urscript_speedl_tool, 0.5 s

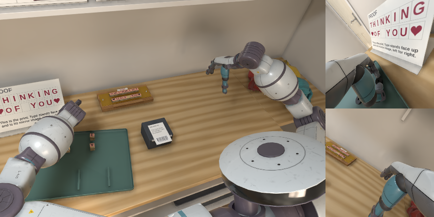R 356 772 950, 0 100 0, -39 0 92, 119, tips 21 -14 152, 30 130 154, 6 130 155. L -381 1013 707, -1 100 0, 100 1 0, 9, tips 24 -36 133, 27 -75 135, 9 -54 81. Base. Camera 1018, 9 72 69, 99 -12 0

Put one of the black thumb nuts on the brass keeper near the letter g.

speedl(in_tool([0.000, 0.000, 0.000, 0.00, 0.00, 0.00]), a=5) # right
rq_move(0) # right
set_thumb([0.000, 0.000, 0.000]) # right
set_index([0.000, 0.000, 0.000]) # right
set_middle([0.000, 0.000, 0.000]) # right
speedl(in_tool([0.008, 0.006, -0.062, 0.00, 0.00, 0.00]), a=5) # left
rq_move(255) # left
set_thumb([0.000, 0.000, 0.000]) # left
set_index([0.000, 0.000, 0.000]) # left
set_middle([0.000, -0.002, -0.001]) # left
set_base([0.000, 0.000, 0.000])
